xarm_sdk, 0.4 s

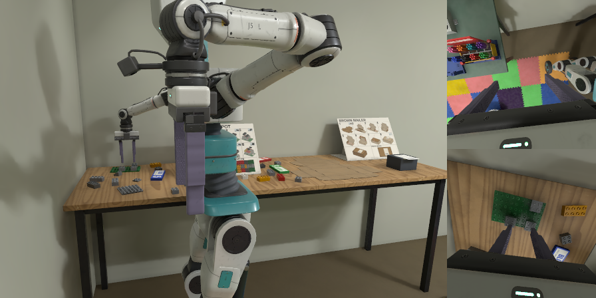R 340 -695 845, -1 5 -100, -100 -3 0, 52. L 186 597 1091, 0 0 -100, 0 -100 0, 128. Base. Camera 253 1077 1257, -25 -95 -20, -97 25 1
right.set_servo_cartesian([340.1, -694.9, 845.4, 179.7, 2.6, -88.5])
right.set_gripper_position(343)
left.set_servo_cartesian([186.1, 597.1, 1091.0, -180.0, 0.0, 0.0])
left.set_gripper_position(850)
base.move(0.0, 0.0, 0.0)

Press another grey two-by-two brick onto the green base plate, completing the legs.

right.set_servo_cartesian([235.7, -679.3, 846.7, 180.0, 10.8, -72.2])
left.set_servo_cartesian([185.9, 596.9, 1091.2, -180.0, 0.0, 0.0])
base.move(-0.2, 0.0, 0.0)
